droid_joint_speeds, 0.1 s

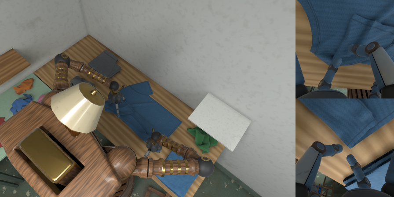R joints 54 90 -135 133 -124 58 -1, 414 -246 862, 0 0 -100, 0 -100 0, 22, tips 0 -21 179, 146 0 157, 0 21 179, -146 0 158. L joints 57 86 -123 120 -112 64 29, 522 271 876, 0 0 -100, 77 -64 0, 30, tips 0 25 179, 145 0 158, 0 -24 178, -143 0 160. Torso joints 432. Base. Camera -34 -431 2520, 41 27 -87, 63 -77 6

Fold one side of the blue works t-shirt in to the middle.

[0.00, 0.00, 0.00, 0.00, 0.00, 0.00, 0.00, 0.89, 0.000, 0.000, 0.000, 0.000, 0.000, 0.000, 0.000, 0.000, 0.000, 0.000, 0.000, 0.000, 0.11, -0.02, -0.01, 0.10, -0.07, 0.05, 0.30, 0.85, 0.000, 0.000, 0.000, 0.000, 0.000, 0.000, 0.000, 0.000, 0.000, 0.000, 0.000, 0.000, 0.000, 0.000, 0.000, 0.00]
